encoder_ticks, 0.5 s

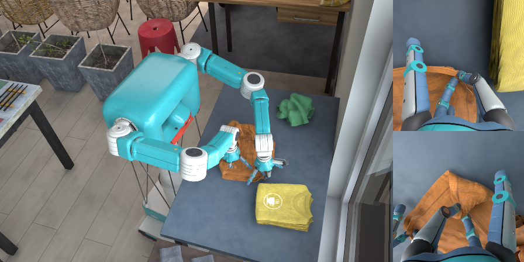R joints 95 23 -98 100 90 -64 -10, 365 -5 26, 0 1 -100, -27 96 1, 0, tips 0 -2 124, 83 0 119, 0 10 128, -83 0 119. L joints 80 16 -77 64 -101 79 28, 516 11 15, 5 -2 -100, 81 -58 5, 0, tips 0 5 124, 85 0 118, 0 -8 124, -85 0 118. Torso joints 412. Base. Camera 839 -873 1369, -40 54 -74, 87 48 -12
3131,2304,934,3191,3069,1315,1940,0,0,-2,124,83,0,119,0,10,128,-83,0,119,2959,2228,1172,2779,897,2945,2371,0,0,5,124,85,0,118,0,-8,124,-85,0,118,412,0,0,2048

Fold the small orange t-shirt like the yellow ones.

3155,2310,954,3213,3091,1293,1968,0,0,31,93,76,0,122,0,-41,75,-84,0,118,2975,2262,1183,2826,903,2959,2386,0,0,-27,95,86,0,117,0,34,80,-85,0,117,412,0,0,2048
